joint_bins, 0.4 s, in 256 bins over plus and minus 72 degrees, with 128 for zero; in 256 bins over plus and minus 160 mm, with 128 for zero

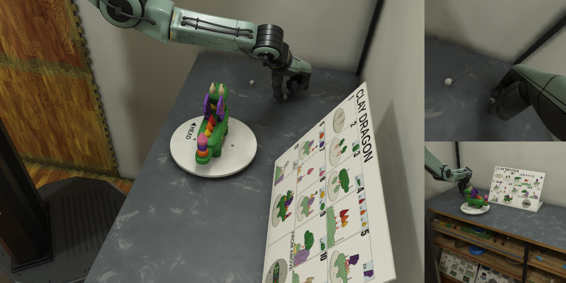R joints 24 42 39 32 -56 -57, 765 -195 20, 1 1 -100, 94 35 2, 12, tips 19 34 149, 20 79 150, 8 52 90, -13 48 79. Torso joints 704. Base. Camera 251 -992 715, 24 68 -69, 94 -34 -1

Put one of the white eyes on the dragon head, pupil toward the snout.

128 127 129 128 127 128 10 128 133 128 128 123 128 128 128 128 128 128 128 128 128 128 128
